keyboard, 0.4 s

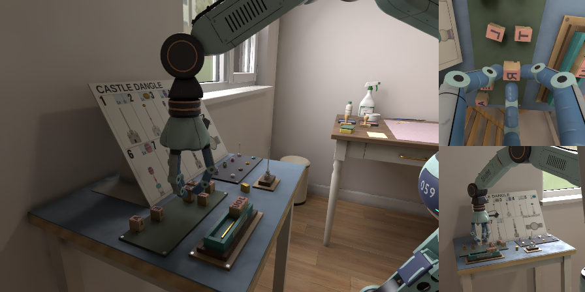R -64 230 475, 0 100 0, 64 0 -77, 21, tips 0 -20 146, 17 10 146, -14 8 145. Camera 296, 0 28 96, 100 -1 0

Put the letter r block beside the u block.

> d60 r13 s47 e4 x15
